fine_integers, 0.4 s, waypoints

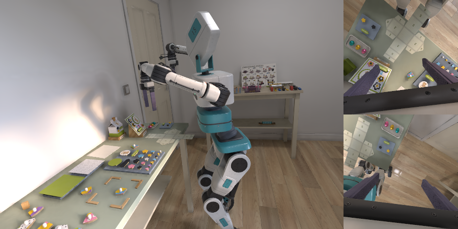R 260 -356 1179, 0 0 -100, 0 -100 0, 128. L 439 -29 1075, 0 1 -100, -44 90 1, 128. Base. Camera 267 1195 1377, 3 -96 -29, -99 1 -12
25987,-35568,117887,-31415,-5,-12,12800,43916,-2926,107498,-7169,30544,111,12800,0,0,0

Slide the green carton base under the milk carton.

26013,-35483,117910,-31418,-8,-9,12800,43913,-3426,104998,-13892,28089,56,12800,-2,0,0
